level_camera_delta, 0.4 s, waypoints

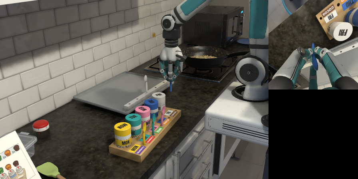R 149 470 1250, 0 100 1, -87 0 48, 4, tips 0 -9 147, 9 -3 148, 6 8 147, -7 8 147, -9 -3 148. Base. Camera 616, -2 38 92, 100 4 0

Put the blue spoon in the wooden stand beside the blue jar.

R491511424500409500496t500508495i485504490m491489491r508490493l515505490
